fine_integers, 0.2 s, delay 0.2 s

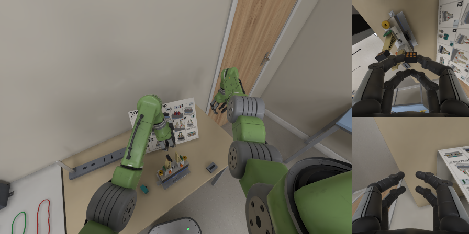R 663 -421 201, 0 0 -100, -1 100 0, 22, tips 18 -19 146, 18 19 147, -18 19 146, -18 -19 146. L 450 -62 255, -8 -24 -97, 99 -13 -5, 19, tips 18 18 146, 18 -17 146, -18 -4 146, -18 5 146. Base. Camera 113 -19 819, 66 -14 -74, -21 -98 0
66338,-42144,20112,-106,31395,-53,2188,1842,-1909,14649,1842,1879,14670,-1842,1868,14619,-1842,-1877,14619,44965,-6195,25506,22513,19771,-3288,1904,1806,1791,14564,1842,-1713,14551,-1842,-398,14598,-1842,540,14592,0,0,0

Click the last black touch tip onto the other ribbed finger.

66251,-42122,20156,-106,31374,-56,2183,1842,-1904,14652,1842,1930,14656,-1842,1877,14614,-1842,-1888,14614,41752,-10109,27346,17052,23380,-2595,463,1813,-582,13465,1842,1684,12755,-1842,3086,12195,-1842,-2852,12292,-17,-4,-2
